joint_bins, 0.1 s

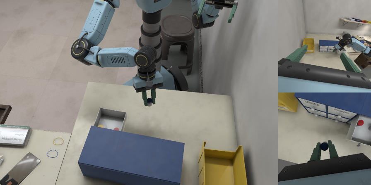R joints 29 53 -21 111 -132 99 48, 460 -391 167, 31 -12 -94, -35 -94 1, 23. L joints 37 -13 -16 126 38 -93 166, 432 -50 424, 48 -84 -26, -87 -48 -7, 110. Torso joints 292. Camera 940 -823 1054, -48 38 -79, 61 79 0

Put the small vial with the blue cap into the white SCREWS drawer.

119 138 138 127 133 126 134 43 128 128 128 128 128 128 128 255 128
